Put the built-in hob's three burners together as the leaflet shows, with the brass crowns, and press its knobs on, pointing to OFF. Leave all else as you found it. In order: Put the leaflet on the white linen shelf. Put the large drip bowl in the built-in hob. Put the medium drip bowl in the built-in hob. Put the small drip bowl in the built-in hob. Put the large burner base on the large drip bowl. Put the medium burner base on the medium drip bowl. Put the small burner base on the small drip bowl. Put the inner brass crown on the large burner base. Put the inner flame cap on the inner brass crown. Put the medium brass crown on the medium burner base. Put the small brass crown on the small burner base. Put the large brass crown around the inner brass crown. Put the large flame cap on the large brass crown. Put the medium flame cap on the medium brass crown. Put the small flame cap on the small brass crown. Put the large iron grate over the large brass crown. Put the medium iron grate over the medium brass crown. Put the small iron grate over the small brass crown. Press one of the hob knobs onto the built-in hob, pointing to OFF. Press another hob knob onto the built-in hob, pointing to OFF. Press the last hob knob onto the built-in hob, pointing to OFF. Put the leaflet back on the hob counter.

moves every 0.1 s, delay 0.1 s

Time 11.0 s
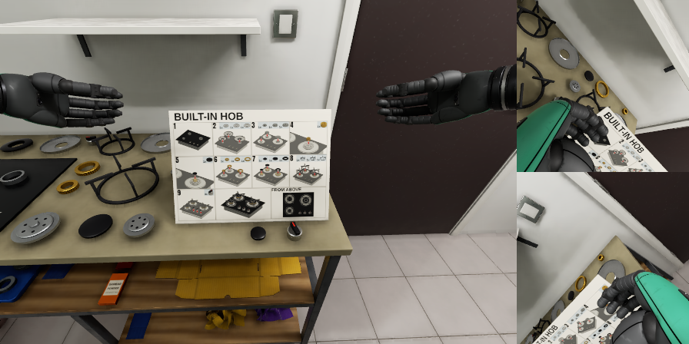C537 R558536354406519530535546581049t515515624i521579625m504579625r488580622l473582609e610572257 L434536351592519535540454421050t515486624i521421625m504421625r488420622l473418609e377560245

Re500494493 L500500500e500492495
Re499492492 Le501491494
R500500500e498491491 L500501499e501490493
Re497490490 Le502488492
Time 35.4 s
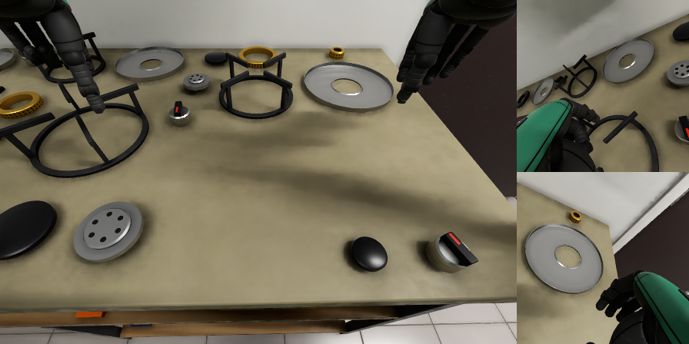C551 R552543326500600500545500589040t515519624i522574625m504574625r487574621l472577609e608534267 L441543323499600500549501413071t515512623i515395624m506456575r490460568l478462562e388533263

Lr500500498
Rt500499501i499503501m500499499 Ll501499499
Rt500491502i498512502m500487492r501492497l501497500
Rt500480501i496522501m501473474r501477484l503481494
Rt500474498i495526497m501473462r503466460l506466478
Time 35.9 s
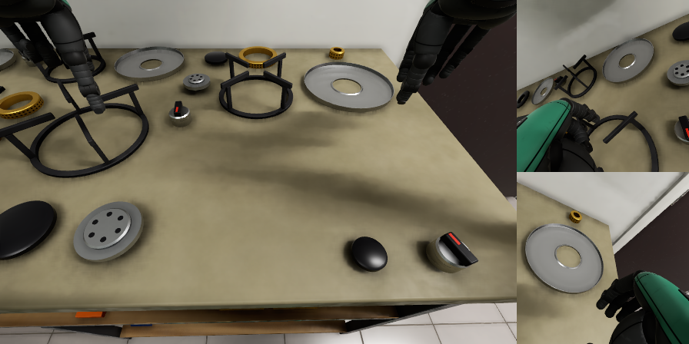C551 R552543326500600500545500589045t515514626i520582627m504565620r487570619l473575609e608534267 L441543323499600500549501413072t515512623i515395624m506456575r490460566l479461560e388533263

Rt500478497i496519496m502486464r502476453l505467457
Rm501497478r502490464l503482461
Rm500498491l500497476
Rm500499494r500500495l500501491
